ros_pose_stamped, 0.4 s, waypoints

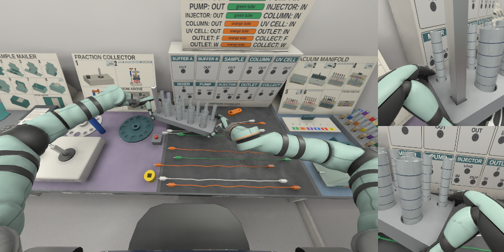R 477 -100 936, 25 60 -76, 95 -32 5, 81, tips 11 -9 103, 17 97 98, 2 97 101. L 583 147 934, -25 -59 -77, -89 45 -6, 81, tips 12 16 101, 17 -94 99, 2 -91 104. Base. Head 0 46. Camera 127 0 1390, 62 0 -79, 0 -100 0
right_pose: {position: {x: 0.4771, y: -0.1001, z: 0.9356}, orientation: {x: -0.757, y: -0.555, z: -0.294, w: 0.180}}
right_gripper: {position: 0.0806}
right_thumb: {thumb_x: 0.0114, thumb_y: -0.0094, thumb_z: 0.1025}
right_index: {index_x: 0.0174, index_y: 0.0971, index_z: 0.0975}
right_middle: {middle_x: 0.0022, middle_y: 0.0969, middle_z: 0.1013}
left_pose: {position: {x: 0.5826, y: 0.1466, z: 0.9343}, orientation: {x: 0.484, y: -0.807, z: 0.202, w: 0.273}}
left_gripper: {position: 0.0806}
left_thumb: {thumb_x: 0.0117, thumb_y: 0.0157, thumb_z: 0.1008}
left_index: {index_x: 0.0168, index_y: -0.0938, index_z: 0.0994}
left_middle: {middle_x: 0.0023, middle_y: -0.0914, middle_z: 0.1042}
base: {forward: 0.0000, left: 0.0000, turn_left: 0.000}
head: {pan: 0.001, tilt: 0.802}

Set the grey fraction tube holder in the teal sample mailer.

right_pose: {position: {x: 0.4711, y: -0.1060, z: 0.9972}, orientation: {x: -0.747, y: -0.571, z: -0.288, w: 0.184}}
right_gripper: {position: 0.0788}
right_thumb: {thumb_x: 0.0153, thumb_y: 0.0287, thumb_z: 0.1033}
right_index: {index_x: 0.0157, index_y: 0.0784, index_z: 0.1027}
right_middle: {middle_x: 0.0044, middle_y: 0.0765, middle_z: 0.1037}
left_pose: {position: {x: 0.5634, y: 0.1439, z: 0.9967}, orientation: {x: 0.504, y: -0.794, z: 0.207, w: 0.269}}
left_thumb: {thumb_x: 0.0141, thumb_y: -0.0168, thumb_z: 0.1058}
left_index: {index_x: 0.0169, index_y: -0.0725, index_z: 0.1042}
left_middle: {middle_x: 0.0033, middle_y: -0.0694, middle_z: 0.1052}
